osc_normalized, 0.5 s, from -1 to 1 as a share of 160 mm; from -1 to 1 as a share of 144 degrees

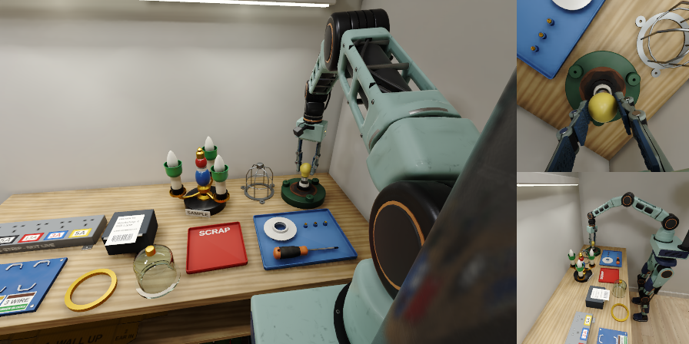R 674 -112 132, 0 0 -100, 59 81 0, 42. Base. Camera -87 187 580, 85 -13 -51, -14 -99 2

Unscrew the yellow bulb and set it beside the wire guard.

[-0.074, 0.161, 0.057, 0.001, -0.001, -0.185, 0.44, 0.000, 0.000, 0.000]
